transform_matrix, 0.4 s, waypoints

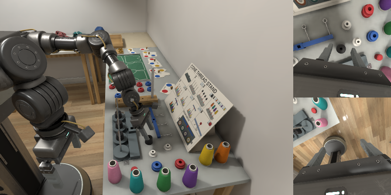R 475 -280 267, 0 0 -100, 0 -100 0, 110. L 684 29 67, 40 -12 -91, -30 -95 0, 58. Base. Camera 694 -550 675, -3 82 -57, 100 4 1
right matrix: 1.000 0.000 -0.001 0.475 0.000 -1.000 0.000 -0.280 -0.001 0.000 -1.000 0.267; gripper: 0.110
left matrix: 0.866 -0.297 0.402 0.684 -0.270 -0.955 -0.125 0.029 0.421 0.000 -0.907 0.067; gripper: 0.058
base: 0.000 0.000 0.000

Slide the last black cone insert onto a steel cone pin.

left matrix: 0.866 -0.297 0.402 0.684 -0.270 -0.955 -0.124 0.029 0.420 -0.001 -0.907 0.022
